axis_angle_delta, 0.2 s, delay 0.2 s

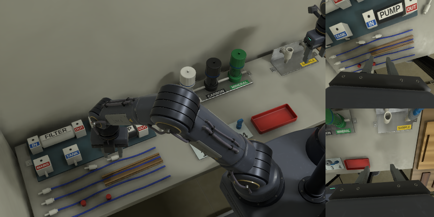R 371 -271 224, 0 0 -100, 0 -100 0, 60. L 344 513 137, 0 -1 -100, -39 -92 0, 36. Base. Camera -337 638 1281, 55 -24 -80, -41 -91 0

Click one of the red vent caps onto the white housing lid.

right position: 0.0 0.0 0.0
left position: -4.8 11.0 -2.7; rotation: 0.04 0.02 1.00 17.3
base: 0.0 0.0 0.0
